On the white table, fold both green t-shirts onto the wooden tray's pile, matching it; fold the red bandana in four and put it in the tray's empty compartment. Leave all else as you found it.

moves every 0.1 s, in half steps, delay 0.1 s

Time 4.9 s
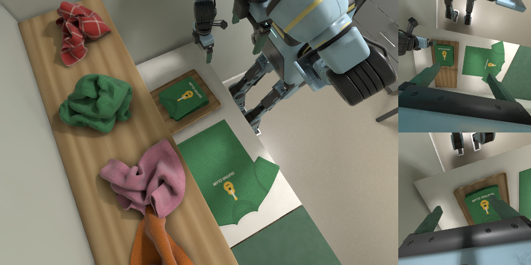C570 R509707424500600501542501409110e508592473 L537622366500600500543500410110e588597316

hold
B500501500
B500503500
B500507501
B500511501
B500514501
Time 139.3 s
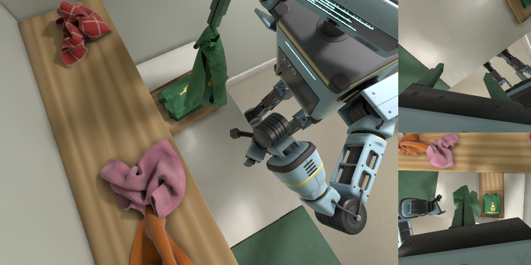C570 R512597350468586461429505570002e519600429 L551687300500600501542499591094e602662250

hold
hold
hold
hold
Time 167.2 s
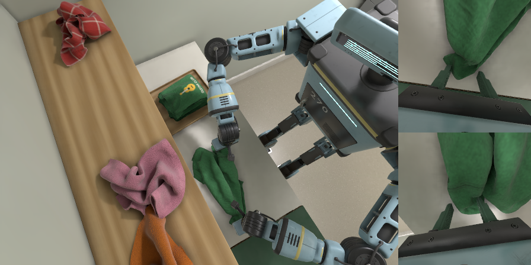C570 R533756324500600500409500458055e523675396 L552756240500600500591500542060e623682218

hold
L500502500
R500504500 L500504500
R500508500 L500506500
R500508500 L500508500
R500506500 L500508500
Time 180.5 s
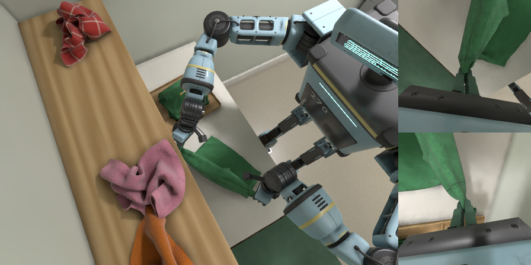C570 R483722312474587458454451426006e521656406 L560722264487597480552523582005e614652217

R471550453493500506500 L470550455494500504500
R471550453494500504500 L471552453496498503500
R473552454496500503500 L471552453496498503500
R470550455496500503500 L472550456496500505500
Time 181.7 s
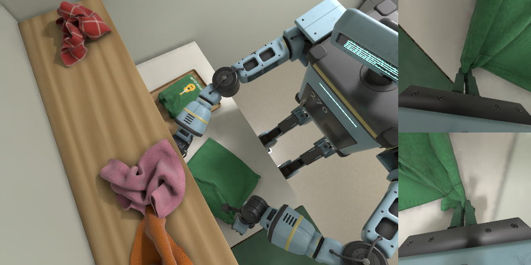C570 R466752284469581451458442431006e531680366 L542752236482594472550534580005e613667219

hold
R500500500498502499500
hold
hold
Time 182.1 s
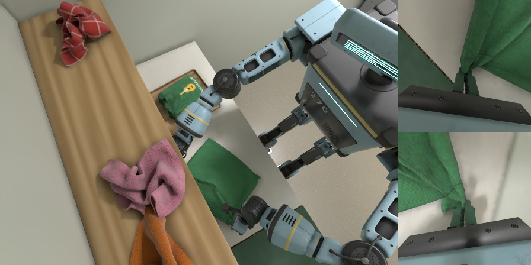C570 R466753284469581450457441431006e532681365 L542753236482594472550534580005e613667219

R500500500500500500540 L500500500500500500540
R500500500500500500540 L500500500500500500540
R500500500500500500540 L500500500500500500540
hold
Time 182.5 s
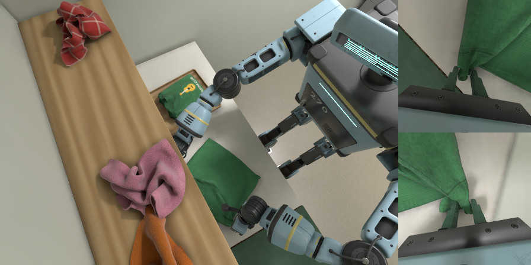C570 R466753284469581450457442431037e532681365 L542753236482594472550534580036e613667219

hold
hold
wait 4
R499478502502500501491 L501478503500500500495
R501454503 L501452503501500498500e502468492
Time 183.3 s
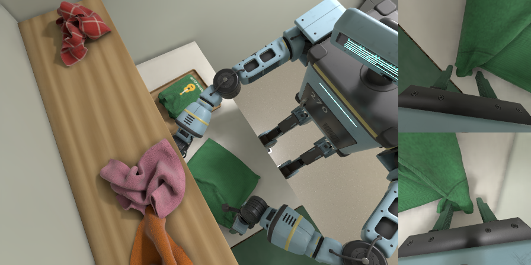C570 R466753284469581450457442431055e532681365 L542753236482594472550534580055e613667219

R503430504503498499500 L502430505504500497500e505454489
R507422508504498495500 L505424504504500495500
R520420514507500494500 L505430503506494496500
R540430523512500493500 L509446504510488498500
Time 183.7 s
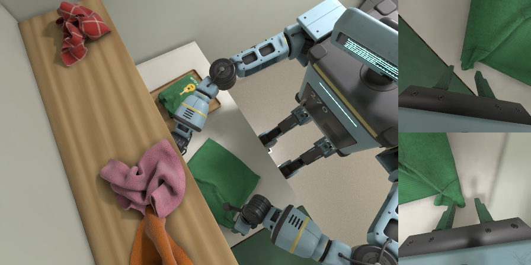C570 R467740285470582452457443430046e526672371 L543739237483595473550531581050e615659217

R557444534515500492500 L509460504510482498500
R566454538516500490500e483444550 L507470503510478498500
R573466541516498490500 L505478503509476500500
R576470540516498490500 L506482501511476501500
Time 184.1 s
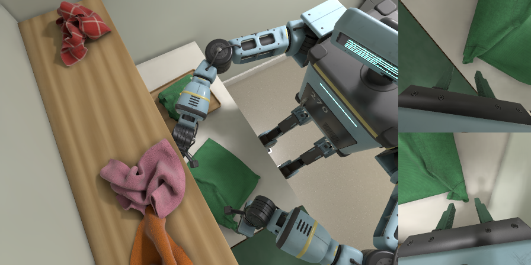C570 R478727291474588460453453425046e522660382 L545730238488597478540525588050e617655215

R578474541516498490500 L506482501511476501500
R580478542515498492500 L506484501509476500500
R580484542515496492500 L505484503509474500500
R581486540516496490500 L507486503511474501500
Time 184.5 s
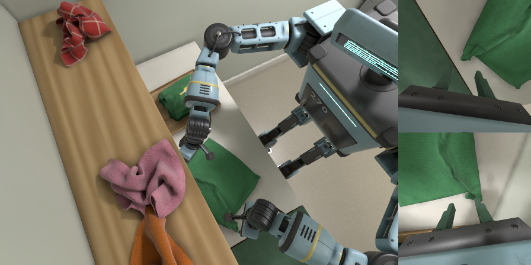C570 R494721300480593470452464420046e520652390 L546726238490598484523518596050e618655214

R583490539516494490500e500474518 L508486502511472501500
R584492537516492490500 L508484502510472498500
R587494532515490492500 L508484502508472497500
R588496524515490492500 L508484502508474497500
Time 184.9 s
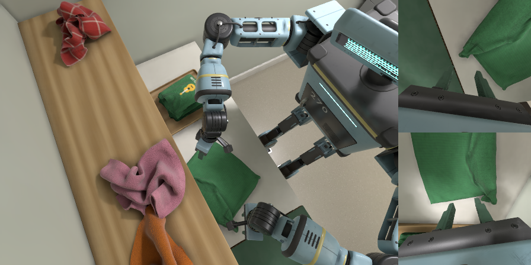C570 R511718309487597480453476415046e520647395 L547723239493599489503511599050e620654213

R590496516512488493500 L508486502507476499500
R592496510511488494500 L506486501507476499500e504488497
R591496508511488494500 L508486502505478498500
R590496505510486494500e504488464 L508486502504480497500
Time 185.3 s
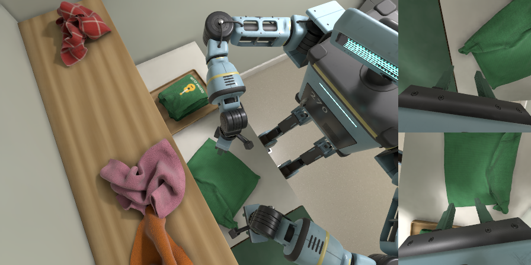C570 R530717313493599488459486410046e520645393 L549720239496600494484505599050e621653212

R590496500509486495500e505486461 L508490502504480495500
R589498498509488495500e507492452 L507492499506480496500
R588498495509488495500 L506492501505480498500
R586502496509488495500 L508498502505480498500
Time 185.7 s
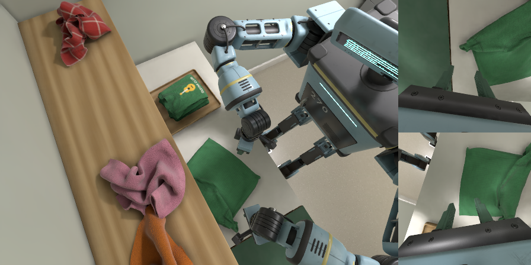C570 R550716313496600494468493406046e521643385 L551717239499600497469502595050e622651212

R569498495506492496500 L504494502503484499500
R548500496506494496500 L504496502503490499500
R525500498 L502498501
hold
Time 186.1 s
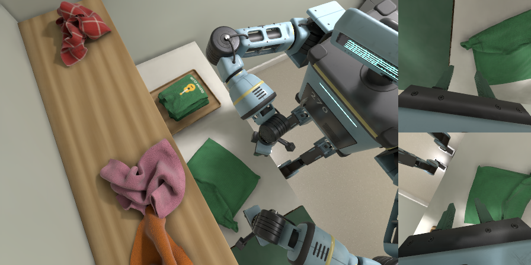C570 R564716312499600500474499403046e523643375 L552716240500600500458500591050e623652212

hold
hold
R499502497498508499496 L497502501501498498460
R500506496497518501500 L496506500501494498460
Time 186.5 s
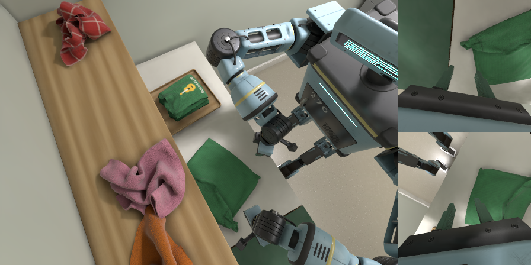C570 R565716312500600500474500403045e523643374 L552716240500600500458500591048e623652211

R501508494497528501500 L493508501501492498460
R503510493496532500500 L492510503503492499500
R503510493495534502500 L491512505504492497500
R503512493495534502500e501502494 L492512503504492497500
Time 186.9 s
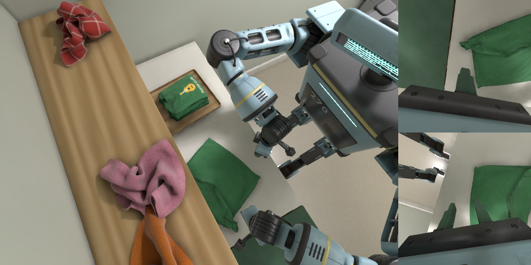C570 R566718311499600497454497411042e523644374 L551718240501600502453499588000e621653212

R502514490495536502500e502502490 L491512505504492497500
R502514490496536500500 L491514505504490497500
R503512488496534500500 L491514505501490498500
R503514488496534500500 L492516507501492498500
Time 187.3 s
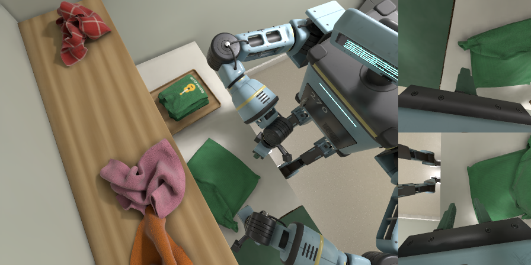C570 R566721309497600494435494424042e524645372 L549720241503600504448498585000e619654214

R503516488495534502500 L492516507504492497500
R503516488495534502500 L492516507504492497500
R503516488496534500500 L492516507501492498500
R504518486496534500500 L494516508501490498500
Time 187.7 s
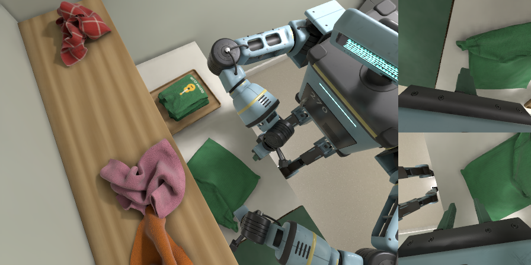C570 R567724306494599491416490446042e524649369 L547724242505600506442498581000e617657215

R504518486494534499500 L496518509504490497500
R504518486494534499500 L496518509504492497500
R504520486494536499500 L495518511502492496500
R505520485495534497500e507514486 L495520511502492496500
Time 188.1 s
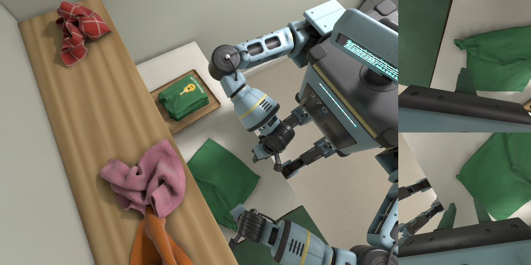C570 R568728303492599489405489470042e525653367 L546728244506599508437498577000e615659217

R504520482495534497500 L495522511501490498500
R499520479494534499500 L495522511503490499500
R497522479495534497500 L496522514503492499500
R495524478493534497500 L495522515502492496500
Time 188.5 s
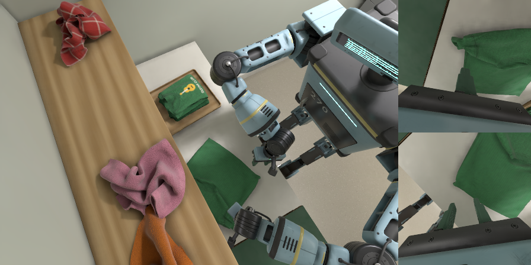C570 R568733299490599487401489495042e527657364 L545733247507599510431498573000e613661219

R494524475493534497500 L495524515502492496500
R492526474493534497500 L495526515501492498500
R491526472493534497500 L495526515501492498500
R490528469493534497500 L495528515501490498500
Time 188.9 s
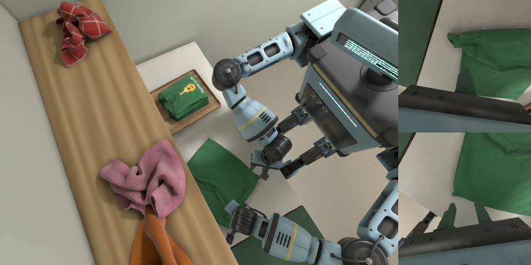C570 R567738294489598485403492521042e528663362 L544738250509599511427499569000e610664221

R488530468493534497500 L494530517501490498500
R487530467492534498500 L496530518502492496500
R488530465492534498500 L496530518502492496500
R488528465493532497500 L496530518501492498500
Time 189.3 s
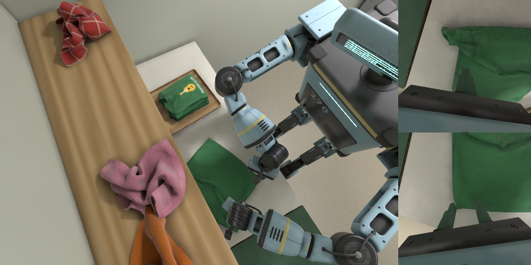C570 R564745287487598483411496546042e531670359 L543744254510599513423500563000e608668224

R490522473493526497500 L497524516501494498500
R493516481495516497500 L498516510501496498500
R495508491498508499500 L498508504
R499502497
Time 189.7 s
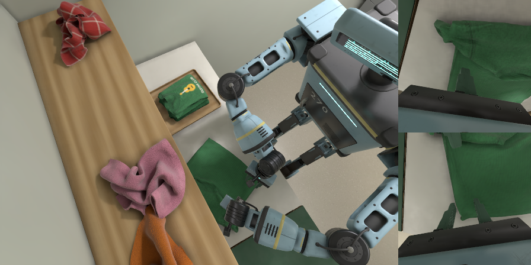C570 R562749281486597481420500560042e533675357 L542749257511598514420500560000e606671227

hold
hold
R500510500 L502508501
R500518500e502504496 L504516502
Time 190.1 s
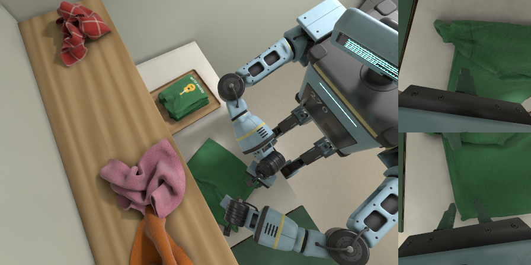C570 R562749281485597481420500560042e534675357 L542749257511598514420500560000e606672227

R500526500e504508495 L504524502
R499530497 L504526500
R501526498 L504522500499500502500
R500520500 L504518500
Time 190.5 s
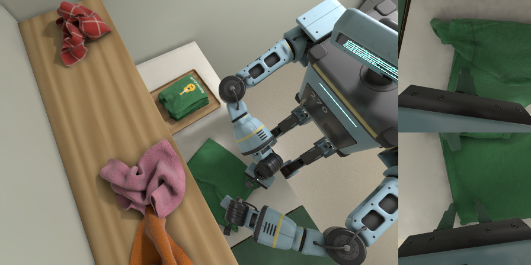C570 R562755281485597481420500560042e535677356 L543754257511598514420500560000e606674228

R500508500497500501500 L502508501
hold
R500500500500500500500
hold
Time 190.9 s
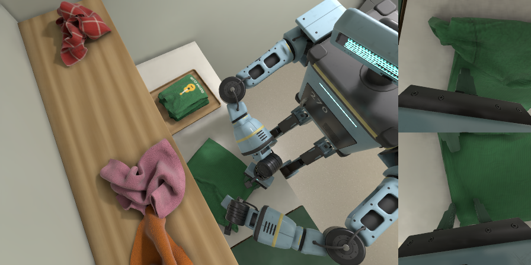C570 R562757281485597480420500560042e535679356 L543756257510599513420500560000e606675228

hold
hold
R500502500
R500504500
R498506499
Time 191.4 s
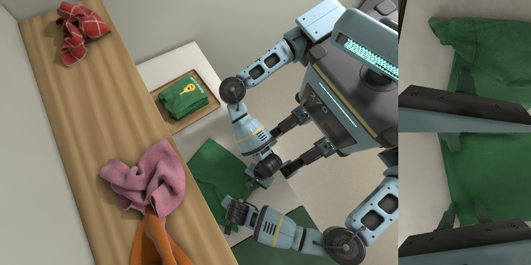C570 R562757281485597481420500560042e535679356 L543756257510599514420500560000e606675228

R498506499
R498506499
R499506497
R499506497
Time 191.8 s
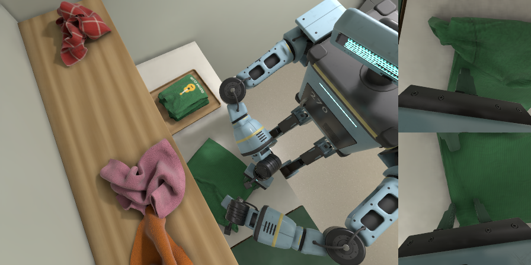C570 R562758281485597481420500560042e536679356 L543756257510599514420500560000e606675228

R500506500
hold
hold
R500506500500500500491
hold
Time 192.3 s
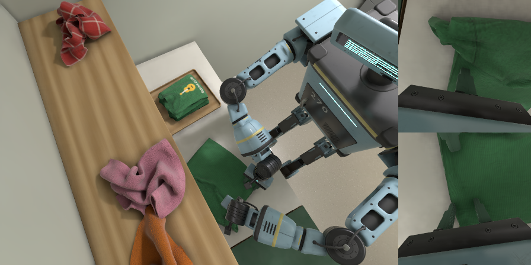C570 R562758281485597481420500560041e536680356 L543756257510599514420500560000e606675228

R500506500500500500491
hold
R501506503499500497491
hold
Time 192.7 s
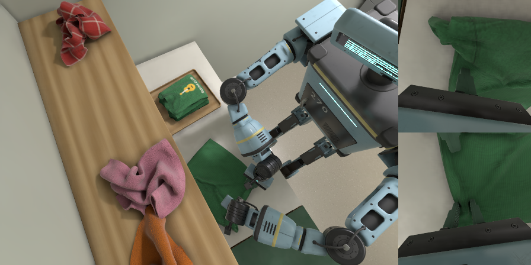C570 R562758280484597481420499560019e536680355 L543756257510599514420500560000e606675228

R499506502500500500493
hold
R502506501500500500496
hold
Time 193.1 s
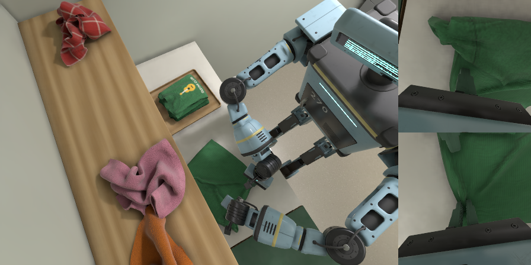C570 R562758281485597480420500560005e536680356 L543756257510599514420500560000e606675228

R500506500501500498497
hold
hold
hold
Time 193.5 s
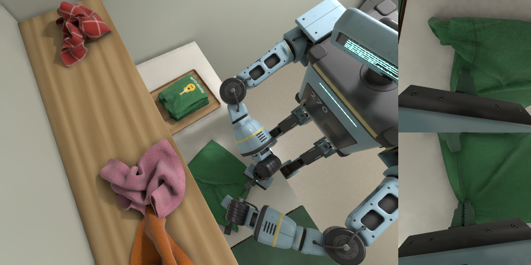C570 R562758280485597480420500560004e536680356 L543756257510599514420500560000e606675228

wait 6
R504502506 L500508496
R508498511 L501514489
R510496516503502499500 L500510480
R514494522504502497500 L495502473499500502500
R514496522504500495500 L489500471498502504500
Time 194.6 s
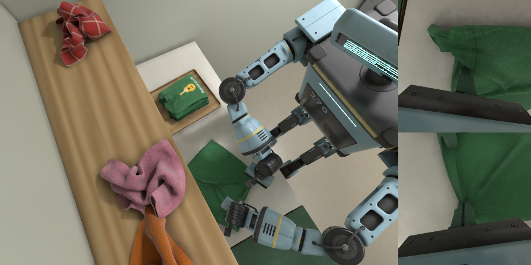C570 R563758282485597481420500560004e535680356 L543758255511599514420500560000e607676228

R513498519505500498500 L485502471496504505500
R512500517505500498500 L483502470496504505500
R512500517504500497500 L483500470493504506500
R511500519504500495500 L483500470493504506500
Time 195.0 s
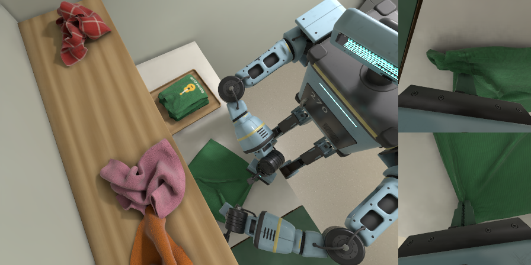C570 R566757287487598484420499561004e535680358 L541758248508599511422499562000e607676228

R512500521504500495500 L482500472493506506500
R512500521504500495500 L485502471496506505500
R513500519504500497500 L486500469496506505500
R513500519505500498500 L486502469494506504500
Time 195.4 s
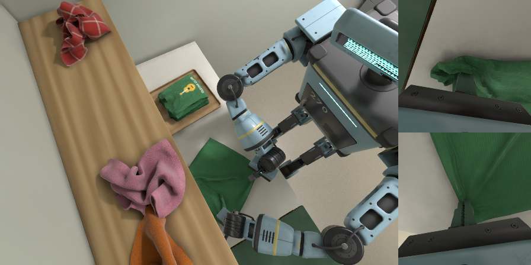C570 R569757291490599487420500560004e534680360 L537758242505600507424499565000e606675229

R514502522506500496500 L485500471493506506500
R513502524504500495500 L486502469494506504500
R514500522504500497500 L486500469496506505500
R512500517504500497500 L488500479496506503500
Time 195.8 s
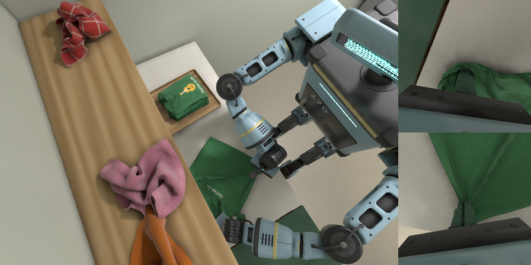C570 R572757295492599490420500561004e533681361 L534758235502600502427500569000e605675230

R508500511 L492500483496504503500
R504500506
L500502496
hold
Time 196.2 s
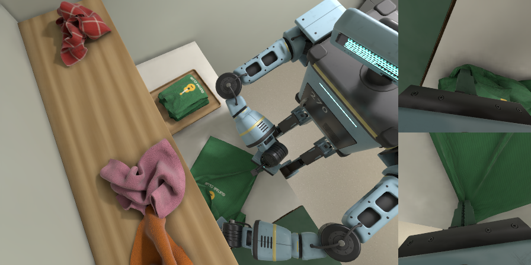C570 R573757298494599491420500560004e533681362 L532758232500600500429500571000e604675230

hold
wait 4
R504500506503500499500 L494500493500502500500
R509498513 L489500486500506500500
R512498517504500497500 L483502481500510500500
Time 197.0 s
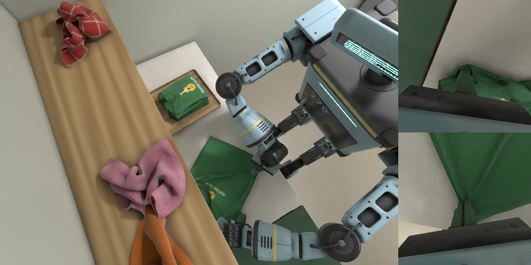C570 R573757298494599492420500561004e533681362 L532758231500600500430500571000e604675231

R513498519504500497500 L482502478500510500500
R511498519504498497500e496494503 L483500481500508500500
R507498512 L487500485499506502500
R504498506
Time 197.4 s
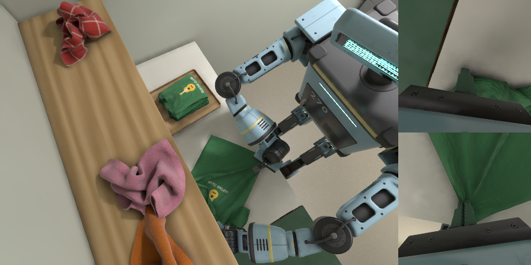C570 R576757302495600494420500560004e532681363 L528758227500600501434500576000e600677236

L499500497
hold
hold
hold
L500484500500510500540
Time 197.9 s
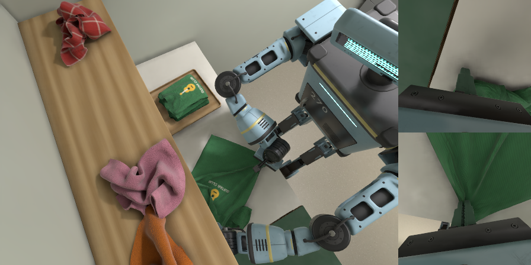C570 R577756303496600495420500560004e532680363 L528758226500600500436500576000e600677237

L498466499498520499540
L499454497498526499540
L502454501500532500532
L502460501500534500500
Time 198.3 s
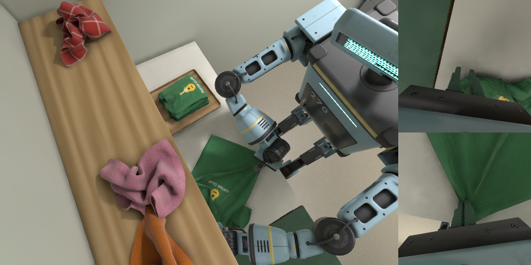C570 R577756303496600495420500560004e532680363 L527752226500600499445500584026e600673234

L504468502500534500500
L506472501500534500500
L511474501500534500500
L513476501500534500500
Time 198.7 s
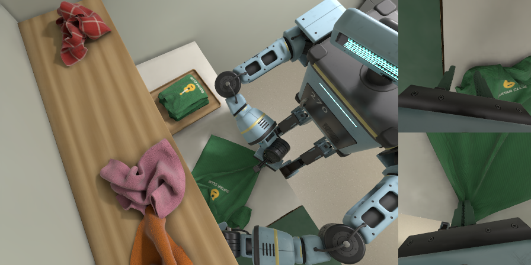C570 R577756303496600495420500560004e532680363 L528744226500600499468501595044e602669230

L513476501500534500500
L516478503500534500500
L517480501500534500500
L519480502500536500500
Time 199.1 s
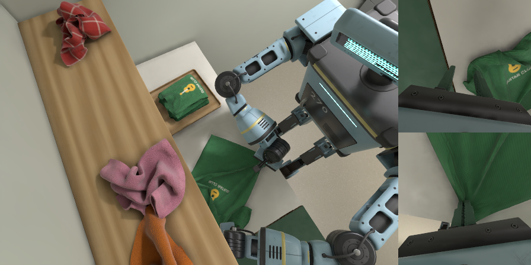C570 R577756303496600495420500560004e532680363 L531739227500600499493501600044e606666225

L518482504500536500500
L518484504500534500500e515482483
L518486504500534500500
L518486504500534500500
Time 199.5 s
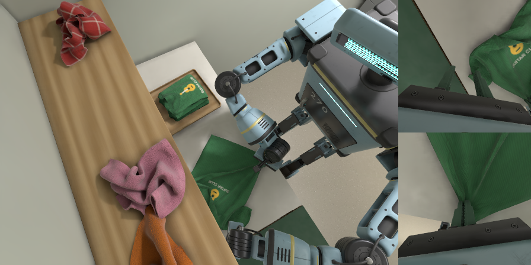C570 R577756303496600495420500560004e532680363 L535735227500600499520501598044e610662221

L518488504500534500500
L516488503500534500500
L514490504501534498500
L511492505503532499500
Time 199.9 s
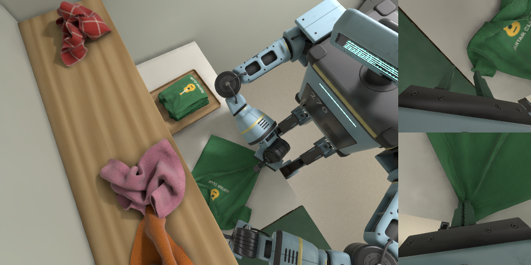C570 R577756303496600494420500560004e532680363 L539733228500600499544501590044e613660218

L511494505502534501500
L511494505500534500500
L509492504500534500500
L509492504500534500500
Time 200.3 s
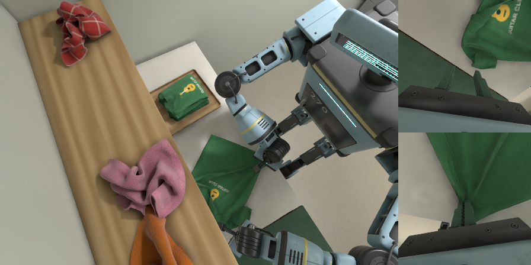C570 R577756303496600495420500560004e532680363 L541731229500600500565500576044e615659216

L509494504500534500500
L508494506500534500500
L508494506500534500500
L506494507500534500500
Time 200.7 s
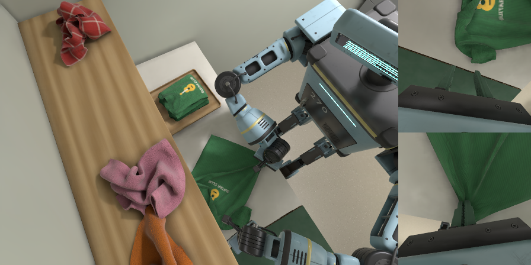C570 R577756303496600495420500560004e532680363 L543730230500600500582500557044e617659215

L506496505500534500500
L506496507500534500500
L506496507500534500500
L506496507499534502500
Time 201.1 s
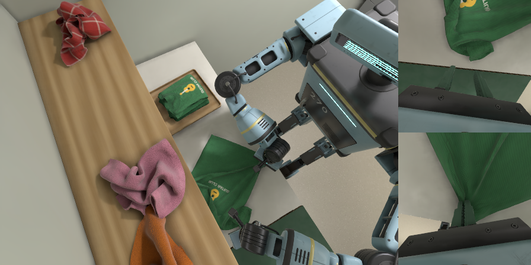C570 R577756303496600495420500560004e532680363 L545729232500600500594500534044e618658215

L506498507499534502500
L506498507500534500500e503492499
L505498509500534500500e500492500
L503498508500526500500
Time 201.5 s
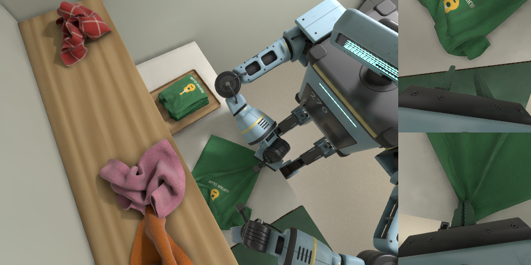C570 R577756303496600495420500560004e532680363 L546728233499600500600501509044e619657214

L503502504500518500500
L502500501
hold
hold
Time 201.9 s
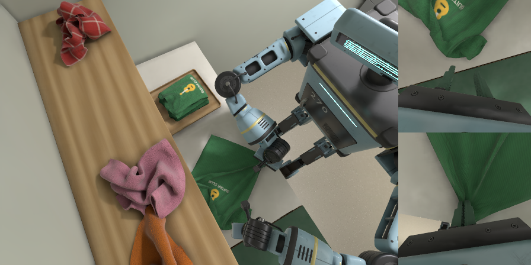C570 R577757303496600495420500560004e532680363 L546728234499600500600501494044e619657214

hold
L491502520499498502460
L479504541497496505460
L469508561495494506463
L464512572494494508500
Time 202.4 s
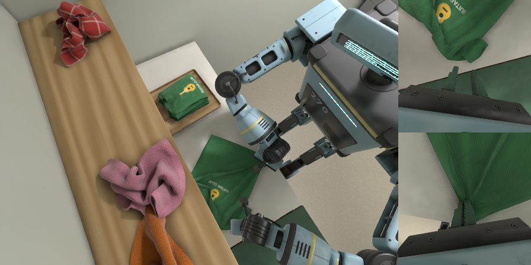C570 R577756303496600495420500560004e532680363 L544728238497600499600502496023e617657215

L463516578493494510500
L462516575493492510500
L462518575495490511500
L462522573494490513500
